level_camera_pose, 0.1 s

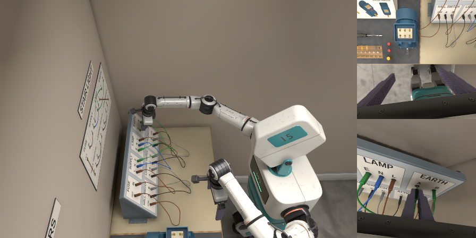R -238 1398 1123, -26 96 14, -13 -18 98, 10. L 121 1198 562, 0 100 0, -17 0 99, 128. Base. Camera 2427, -2 76 65, 100 2 0
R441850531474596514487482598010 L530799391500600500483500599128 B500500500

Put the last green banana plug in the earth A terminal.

R438851530473595514487482598000
